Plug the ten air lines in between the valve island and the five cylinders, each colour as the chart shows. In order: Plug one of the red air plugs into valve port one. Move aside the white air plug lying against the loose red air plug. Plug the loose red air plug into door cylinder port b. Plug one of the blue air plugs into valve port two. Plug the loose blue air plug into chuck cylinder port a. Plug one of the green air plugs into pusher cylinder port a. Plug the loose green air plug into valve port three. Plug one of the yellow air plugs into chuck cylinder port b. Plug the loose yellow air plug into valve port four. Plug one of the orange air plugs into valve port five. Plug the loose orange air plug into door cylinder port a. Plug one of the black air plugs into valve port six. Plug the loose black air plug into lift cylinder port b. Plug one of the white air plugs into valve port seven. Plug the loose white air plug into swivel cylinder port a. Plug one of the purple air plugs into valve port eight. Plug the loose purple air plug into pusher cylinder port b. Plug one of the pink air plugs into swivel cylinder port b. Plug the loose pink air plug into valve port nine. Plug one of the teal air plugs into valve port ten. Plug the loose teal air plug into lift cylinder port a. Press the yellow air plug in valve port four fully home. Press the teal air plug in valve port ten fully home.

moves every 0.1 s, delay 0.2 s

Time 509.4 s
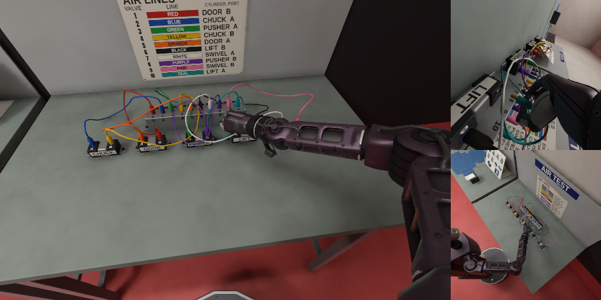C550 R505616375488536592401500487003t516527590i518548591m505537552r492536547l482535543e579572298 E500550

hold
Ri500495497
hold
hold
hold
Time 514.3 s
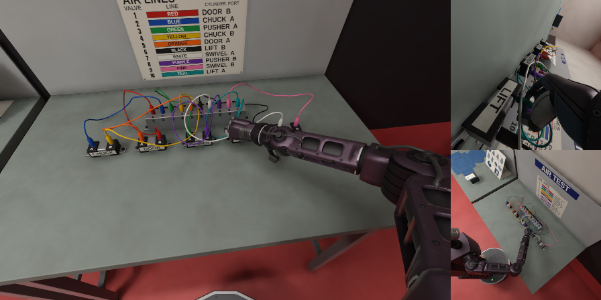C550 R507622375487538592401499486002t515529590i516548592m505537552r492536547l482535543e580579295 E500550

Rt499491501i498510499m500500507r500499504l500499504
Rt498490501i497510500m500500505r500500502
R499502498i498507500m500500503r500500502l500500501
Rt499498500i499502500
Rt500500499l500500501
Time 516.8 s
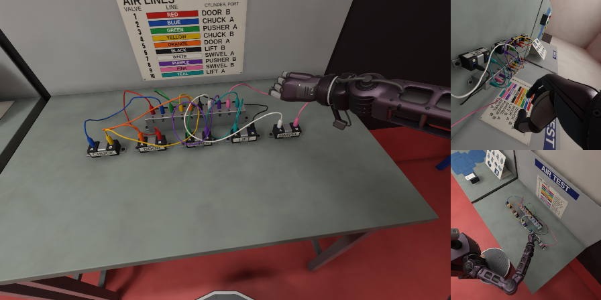C550 R538583370487538592401499487016t514520590i514559591m505536562r492534556l482533550e601548280 E500550

R499500499
hold
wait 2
R488504499t500502500i500498500
R476509500499500499500t500505499i501495498m500500499r500500498l501500499
R462514500t500502500i500498500m500501500r500499500l501500500
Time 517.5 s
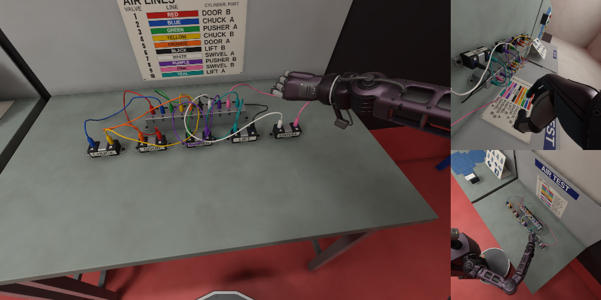C550 R538583370488537592401499487015t514520590i514558591m505536562r492534556l482533550e601548280 E500550

R455516501499500499500t500500501i500501501m500500501
R453520500499500499500t500498501m500500501r500500501
R457523500499500498500
R463526499499500498500
R470530499499500498500
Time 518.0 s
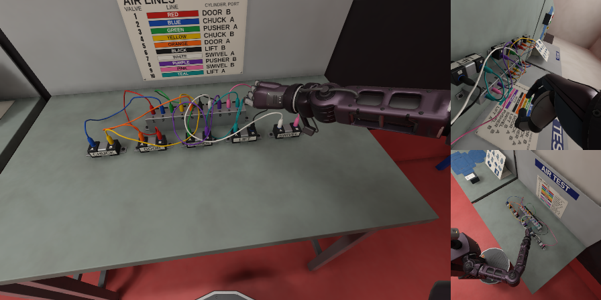C550 R518592371488540591401501487013t514521591i514557592m505537563r492534556l483533550e590548292 E500550

R478534499
R485535499499500499500e488522509
R491529499499500499500
R494519499
R497509499
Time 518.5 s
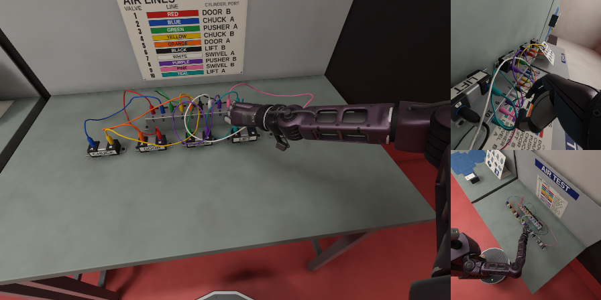C550 R508607371489542590401503487014t514521591i514558592m505537563r492534556l483533550e582556298 E500550

hold
hold
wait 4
R499503501
R499507503
R498511505
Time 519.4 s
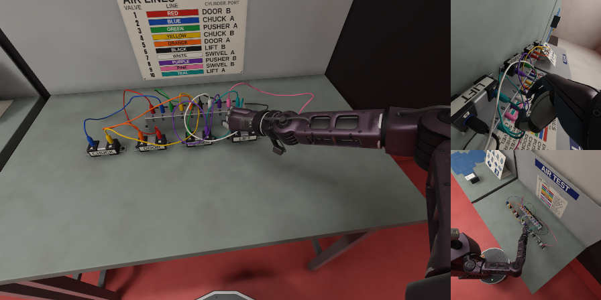C550 R507610371489542590401503487014t514521591i514558592m505537563r492534556l483533550e581559299 E500550

R498513506
R498514506
R498514506
R498512504
R499508503
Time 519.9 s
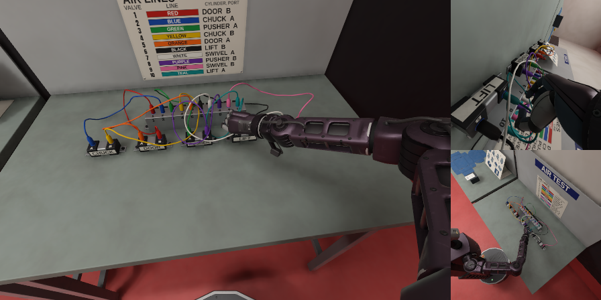C550 R507616374489542590401503487014t514521591i514558592m505537563r492534556l483533550e579566299 E500550

hold
hold
hold
R499500499
hold
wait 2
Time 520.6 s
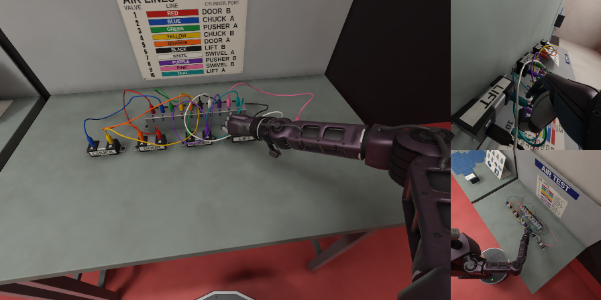C550 R507619375489542590401503487014t514521591i514558592m505537563r492534556l483533550e578569299 E500550

hold
Rt501505500i501495500
hold
Ri500495500
Rt500502500i500495500
Ri500495500
Rt500497500i501494500
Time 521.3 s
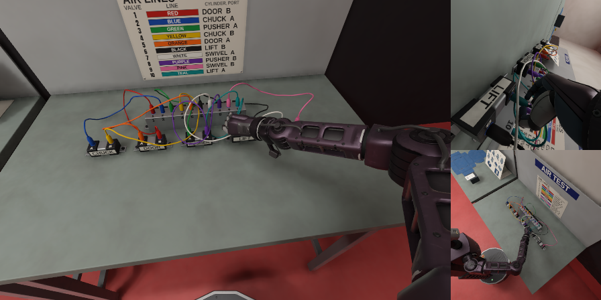C550 R507619375489542590401503487007t515525591i515552592m505536563r492534556l483533550e578569299 E500550

Ri501494500
R499500500t500503499i501496498
Rt501510496i502492494m500500498r500500498l500500498
Rt501512495i502491493m500500497
Rr500500497l500500498
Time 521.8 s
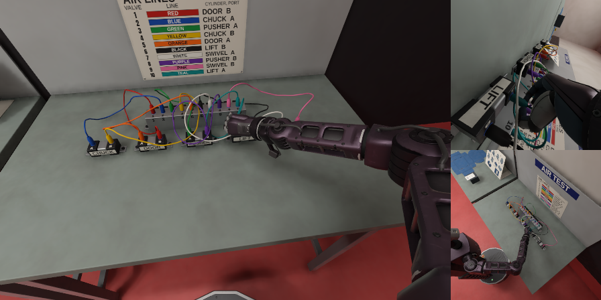C550 R507619376489542590401503487003t515526590i516546592m505537562r492534555l482533550e578570299 E500550

R499500498t501513494i501488493m500500497l500500498
Rt502515493i503487492r500500498
Rt502516491i503485490m500500497r500500498l500500498
Rt503518489i504483488r500500498
Rt503520488i504482486m500500497r500500498l500501498
